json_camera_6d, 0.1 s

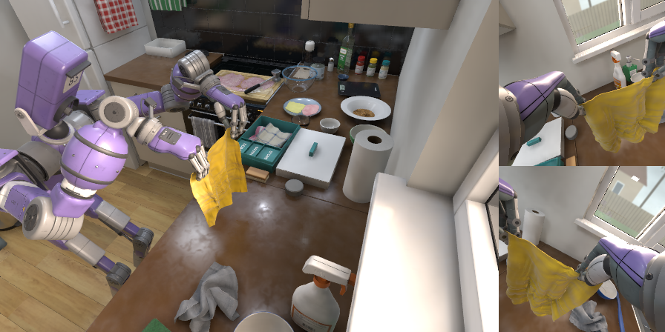R -114 7 689, 35 67 66, 88 2 -48, 0, tips 13 46 123, 22 50 126, 2 49 126, -12 47 122. L -46 -92 801, 15 93 35, -86 -6 51, 0, tips 13 -45 124, 22 -50 126, 4 -49 125, -13 -47 122. Base. Camera 754, -5 -75 -66
{"right": {"position": [-0.114, 0.007, 0.689], "rotation": [0.334, -0.742, 0.581, 0.876, 0.018, -0.481], "gripper": 0.000, "thumb": [0.013, 0.046, 0.123], "index": [0.022, 0.050, 0.126], "middle": [0.002, 0.049, 0.126], "ring": [-0.012, 0.047, 0.122]}, "left": {"position": [-0.046, -0.092, 0.801], "rotation": [-0.490, 0.373, -0.788, -0.859, -0.056, 0.508], "gripper": 0.000, "thumb": [0.013, -0.045, 0.124], "index": [0.022, -0.050, 0.126], "middle": [0.004, -0.049, 0.125], "ring": [-0.013, -0.047, 0.122]}, "base": [0.000, 0.000, 0.000]}

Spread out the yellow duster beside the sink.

{"right": {"position": [-0.112, 0.007, 0.690], "rotation": [0.362, -0.743, 0.562, 0.865, 0.044, -0.499], "gripper": 0.000, "thumb": [0.020, 0.080, 0.103], "index": [0.018, 0.026, 0.113], "middle": [0.006, 0.036, 0.118], "ring": [-0.012, 0.047, 0.122]}, "left": {"position": [-0.043, -0.093, 0.801], "rotation": [-0.478, 0.392, -0.787, -0.863, -0.041, 0.504], "gripper": 0.000, "thumb": [0.020, -0.081, 0.103], "index": [0.018, -0.026, 0.113], "middle": [0.005, -0.036, 0.118], "ring": [-0.013, -0.048, 0.121]}, "base": [0.000, 0.000, 0.000]}
